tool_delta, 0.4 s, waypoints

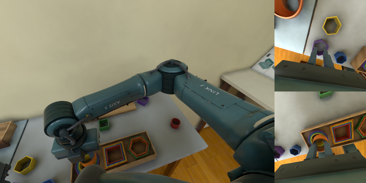R -165 426 155, 0 100 0, 97 0 25, 22. L -385 444 67, 0 100 0, 91 0 42, 21. Base. Camera 502, 0 66 75, 100 0 0

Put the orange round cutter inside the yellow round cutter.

R496490509501500501505 L500500500500500500500
